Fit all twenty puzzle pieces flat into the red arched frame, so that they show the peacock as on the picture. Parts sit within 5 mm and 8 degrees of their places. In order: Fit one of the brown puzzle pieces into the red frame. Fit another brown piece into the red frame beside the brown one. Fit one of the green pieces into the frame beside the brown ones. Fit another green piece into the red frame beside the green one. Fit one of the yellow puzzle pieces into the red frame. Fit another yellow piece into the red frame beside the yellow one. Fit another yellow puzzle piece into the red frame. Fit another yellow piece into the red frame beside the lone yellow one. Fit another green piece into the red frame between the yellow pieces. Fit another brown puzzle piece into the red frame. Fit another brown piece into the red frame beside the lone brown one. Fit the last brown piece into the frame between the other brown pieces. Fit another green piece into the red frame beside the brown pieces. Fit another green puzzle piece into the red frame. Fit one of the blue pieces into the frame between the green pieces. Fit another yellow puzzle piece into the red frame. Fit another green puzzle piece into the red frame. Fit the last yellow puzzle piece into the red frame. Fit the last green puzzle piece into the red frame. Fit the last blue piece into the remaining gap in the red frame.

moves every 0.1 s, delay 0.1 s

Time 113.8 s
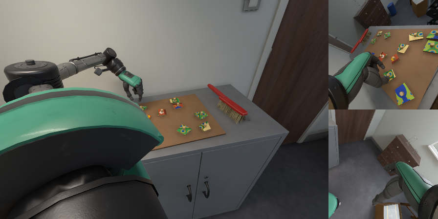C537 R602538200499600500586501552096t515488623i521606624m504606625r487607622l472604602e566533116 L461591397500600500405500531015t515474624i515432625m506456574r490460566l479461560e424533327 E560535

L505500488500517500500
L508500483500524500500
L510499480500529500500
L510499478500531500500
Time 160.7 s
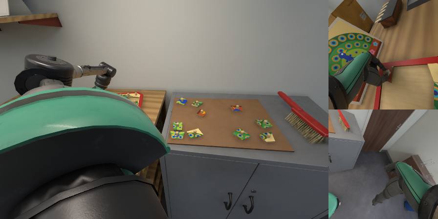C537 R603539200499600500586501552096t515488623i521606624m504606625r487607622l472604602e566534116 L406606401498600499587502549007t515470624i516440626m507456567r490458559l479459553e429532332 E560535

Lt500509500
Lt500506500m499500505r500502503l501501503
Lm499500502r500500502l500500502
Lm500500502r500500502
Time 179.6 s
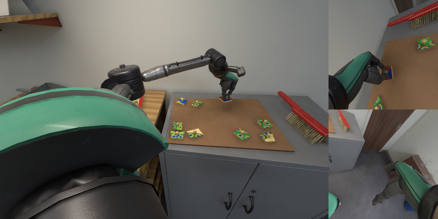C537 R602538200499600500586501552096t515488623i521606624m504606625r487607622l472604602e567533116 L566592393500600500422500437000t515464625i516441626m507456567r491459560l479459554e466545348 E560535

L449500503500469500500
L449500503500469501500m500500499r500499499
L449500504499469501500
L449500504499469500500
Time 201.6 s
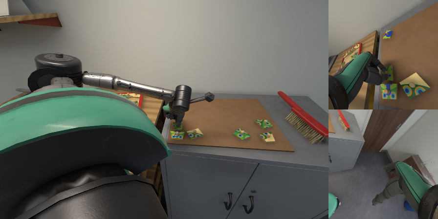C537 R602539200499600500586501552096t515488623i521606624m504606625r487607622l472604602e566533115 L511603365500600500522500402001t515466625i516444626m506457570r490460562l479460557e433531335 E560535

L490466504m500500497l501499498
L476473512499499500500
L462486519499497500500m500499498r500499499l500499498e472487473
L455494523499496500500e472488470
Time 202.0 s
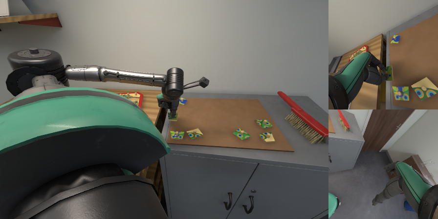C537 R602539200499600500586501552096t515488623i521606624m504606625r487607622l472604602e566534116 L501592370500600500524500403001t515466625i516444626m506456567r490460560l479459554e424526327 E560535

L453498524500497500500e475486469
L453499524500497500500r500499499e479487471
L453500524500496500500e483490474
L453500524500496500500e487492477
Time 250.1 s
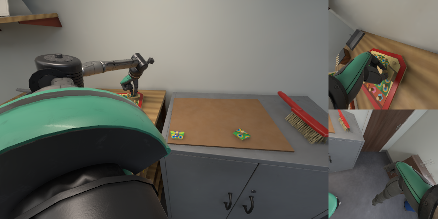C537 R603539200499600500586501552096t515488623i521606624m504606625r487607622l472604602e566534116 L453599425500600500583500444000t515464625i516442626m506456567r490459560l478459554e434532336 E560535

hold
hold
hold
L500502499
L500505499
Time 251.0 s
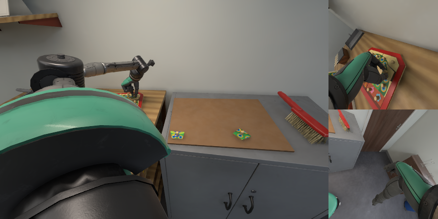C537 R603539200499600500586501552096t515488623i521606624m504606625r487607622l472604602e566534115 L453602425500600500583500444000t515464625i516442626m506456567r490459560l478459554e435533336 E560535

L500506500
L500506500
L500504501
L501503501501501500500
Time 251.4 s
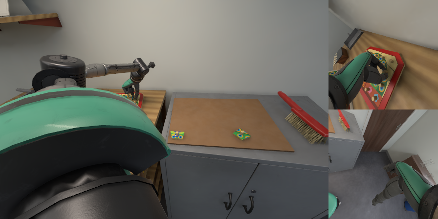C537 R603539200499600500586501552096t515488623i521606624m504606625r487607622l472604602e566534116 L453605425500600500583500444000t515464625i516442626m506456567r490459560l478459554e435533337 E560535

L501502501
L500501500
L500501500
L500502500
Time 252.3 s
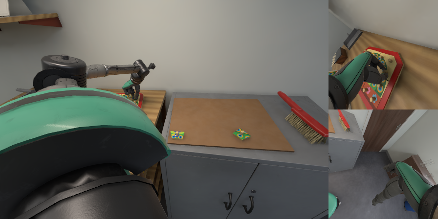C537 R603539200499600500586501552096t515488623i521606624m504606625r487607622l472604602e566534116 L454606425500600501582501443001t515465625i516441626m506456567r490459560l478459554e436534337 E560535

L500499500t500502500i500498500
L500496500t500502500i500498500
L500490500t500503500i499497500
L502476499499501500500t500508500i499493500m500500502r500500502l500500502
L507465495499502500500t500508499i499493499m500500505l501502503
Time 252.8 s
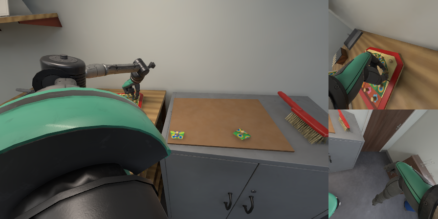C537 R603539200499600500586501552096t515488623i521606624m504606625r487607622l472604602e566534115 L454603425500600501582501443006t514467625i515438626m506456567r490459560l478459554e434533336 E560535

L521470486499505500500m500500505e491496493
L536483477499509500500m500500505r500500502l501501503e492499494
L544494472499511500500m500500502r500500502
L546499471499511500500m500500502r500500502
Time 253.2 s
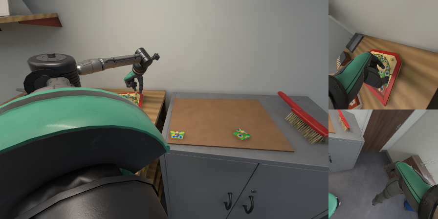C537 R603539200499600500586501552096t515488623i521606624m504606625r487607622l472604602e566534116 L465592418500600500576500435015t514474624i515432625m507457573r490459563l479461558e431531334 E560535

L546501470499512500500i500501500r500500502l500500502
L546501470499512500500r500500502
L547501470500512499500
L547501470500512499500
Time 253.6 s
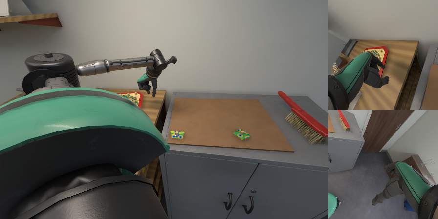C537 R603539200499600500586501552096t515488623i521606624m504606625r487607622l472604602e566534116 L485592405500600500563500423015t514474624i515432625m507457574r490459565l479461560e433531335 E560535

L546500470499512500500
L547500470499512500500
L546501470499511500500
L546500471499511500500
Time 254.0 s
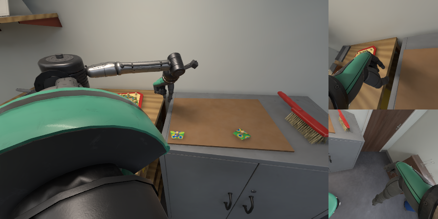C537 R603539200499600500586501552096t515488623i521606624m504606625r487607622l472604602e566534116 L505592392500600500548500412015t514474624i515432625m507457574r490459566l479461560e439534339 E560535

L546500471500512500500
L546500470500512500500
L546500470500512500500
L546500471499512499500
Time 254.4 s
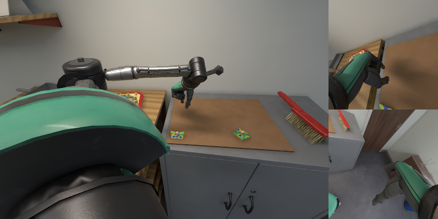C537 R603539200499600500586501552096t515488623i521606624m504606625r487607622l472604602e566534116 L526592379499600500532500405015t514474624i515432625m507457574r490459566l479461560e450540344 E560535

L546500471499512499500e533510509
L546500470500511500500e536509508
L546500470500511500500
L546501470500512500500
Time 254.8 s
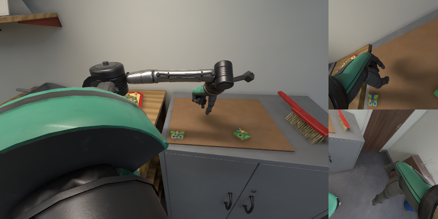C537 R602538200499600500586501552096t515488623i521606624m504606625r487607622l472604602e566533116 L546592366499600500515500401015t514474624i515432625m507457574r490459566l479461560e466544348 E560535

L546500471500512500500
L545500471500512499500
L543505472500511499500
L537511476500509500500e532506495
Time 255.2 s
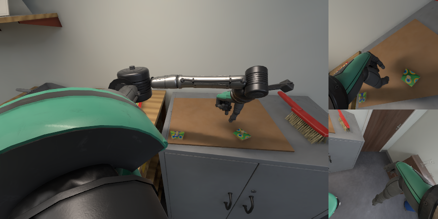C537 R602539200499600500586501552096t515488623i521606624m504606625r487607622l472604602e566533116 L566592353500600500497500400015t514474624i515432625m507457574r490459566l479461560e483549347 E560535

L522515485500506500500
L507515495
L500514500
L499509501
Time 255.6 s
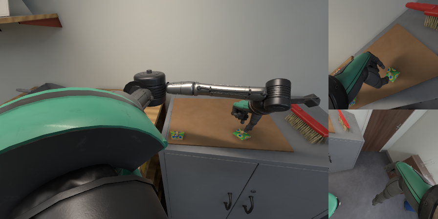C537 R603539200499600500586501552096t515488623i521606624m504606625r487607622l472604602e566534116 L574599348499600500490500401015t514474624i515432625m507457574r490459566l479461560e488551346 E560535

L499505500
L500503500
hold
hold
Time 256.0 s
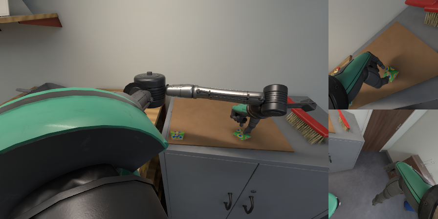C537 R603539200499600500586501552096t515488623i521606624m504606625r487607622l472604602e566534116 L574601348499600500490500400015t514474624i515432625m507457574r490459566l479461560e488552346 E560535

L499500500
hold
L500500500
hold
L500501500t500499500i500502500
L500507500t500497500i500505500
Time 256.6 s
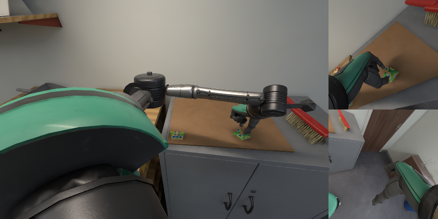C537 R603539200499600500586501552096t515488623i521606624m504606625r487607622l472604602e566534116 L574601348499600500490500400015t514474624i515432625m507457574r490459566l479461560e488552346 E560535

L500513501
L499513501t500497501i500505500
L500510500t501497500i501505500
L500506500t501496500i501505500
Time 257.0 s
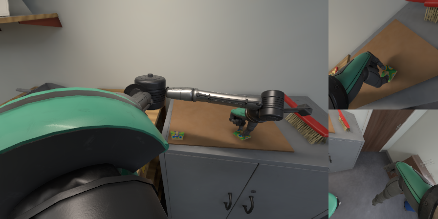C537 R603539200499600500586501552096t515488623i521606624m504606625r487607622l472604602e566534115 L574606348499600500490500400009t515471624i515438625m507457574r490459566l479461560e488554345 E560535

Lt500495500i500505500
Li500505500
Lt500496500i501506500
Lt500499500i501504500
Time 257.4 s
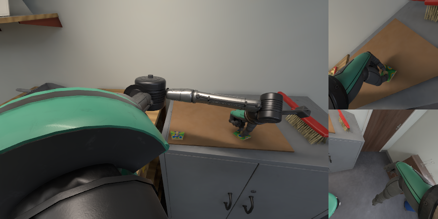C537 R603539200499600500586501552096t515488623i521606624m504606625r487607622l472604602e566534116 L574607348500600500490500400003t515467625i516442626m507457574r490459566l479461560e488554345 E560535

Lt500495499i501506498m500500499l500500499
Lt501494498i501506497m500500497r500500497l501500497
Lt501491498i501508497
L500500499m500500497r500500497l501499497
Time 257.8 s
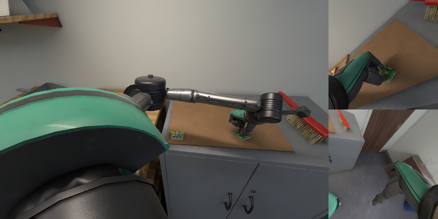C537 R603539200499600500586501552096t515488623i521606624m504606625r487607622l472604602e566534116 L574607348500600500490500400002t515466624i516444626m507457572r490459564l479461558e488554345 E560535

L500493499t500493498m500500497r500500497l500500497
L499483500m500500497l500500498
L496471502
L490465506500501500500t501493498m500500497r500499498l500499499e489484505
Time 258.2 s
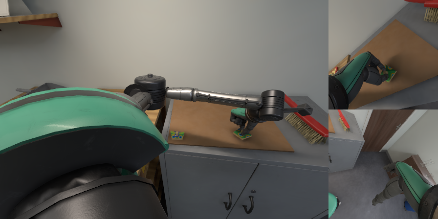C537 R603539200499600500586501552096t515488623i521606624m504606625r487607622l472604602e566534115 L574602348499600500490500400001t515466624i516444626m507456569r490460561l479461555e487552346 E560535

L476473514499502500500
L462486522499502500500
L455495526500503500500
L453499527500503500500
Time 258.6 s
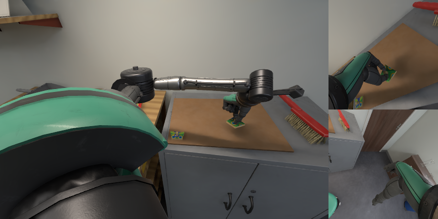C537 R603539200499600500586501552096t515488623i521606624m504606625r487607622l472604602e566534116 L562592355500600499487499401001t515466624i516444626m507456566r490459559l478460554e471546348 E560535

L453500527500503500500
L454500526500503500500
L455499526500503500500
L455499526499503500500
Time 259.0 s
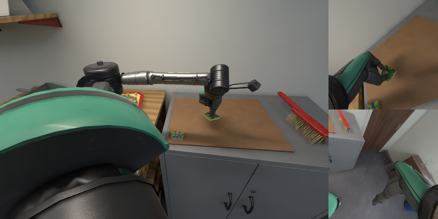C537 R603539200499600500586501552096t515488623i521606624m504606625r487607622l472604602e566534115 L541592367500600500483500402001t515466624i516444626m507456566r490459559l478460554e448539343 E560535

L454499527499503500500
L454499527500503500500e462484477
L454499527500502500500
L454499526500502500500
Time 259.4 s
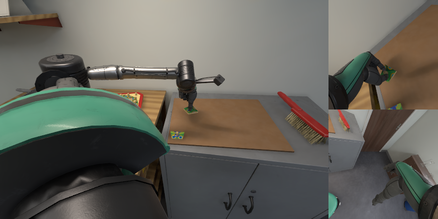C537 R603539200499600500586501552096t515488623i521606624m504606625r487607622l472604602e566534116 L521592379500600499478499402001t515466624i516444626m507456566r490459559l478460554e431531333 E560535

L454500526500503500500
L454500527500503500500
L454499527500503500500
L454499527500503500500
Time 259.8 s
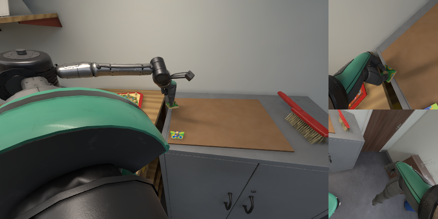C537 R603539200499600500586501552096t515488623i521606624m504606625r487607622l472604602e566534116 L501592391500600499474499403001t515466624i516444626m507456566r490459559l478460554e421525323 E560535

L454500526500503500500e488496484
L454500526501503500500e490499487
L455500527501503500500e493501491
L454499527500502500500
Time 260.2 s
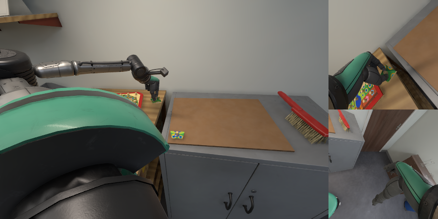C537 R603539200499600500586501552096t515488623i521606624m504606625r487607622l472604602e566534116 L481592402500600499469499405001t515466624i516444626m507456566r490459559l478460554e416524317 E560535

L454500526500502500500
L454499527500503500500
L455500527500503501500
L455500526501503501500
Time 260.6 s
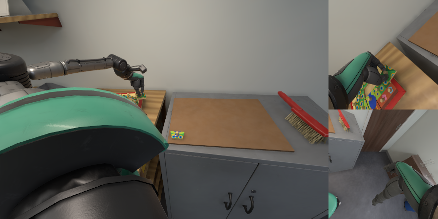C537 R602539200499600500586501552096t515488623i521606624m504606625r487607622l472604602e566534116 L461592414500600499466499406001t515466624i516444626m507456566r490459559l478460554e416526317 E560535

L456503525501503500500
L460507523500503500500
L474512515
L490514506
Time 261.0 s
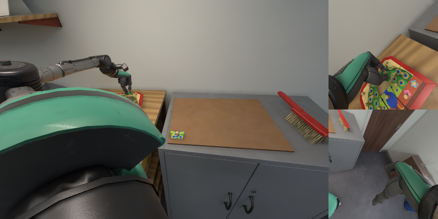C537 R603539200499600500586501552096t515488623i521606624m504606625r487607622l472604602e566534116 L443594424500600499462499407001t515466624i516444626m507456566r490459559l478460554e419532322 E560535

L498512501
L500508500
L500505499
L500503499
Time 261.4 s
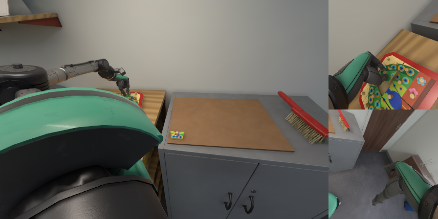C537 R602539200499600500586501552096t515488623i521606624m504606625r487607622l472604602e566534116 L442599425500600499462499408001t515466624i516444626m507456566r490459559l478460554e419533322 E560535

L500501500
hold
hold
L501502501501500500500
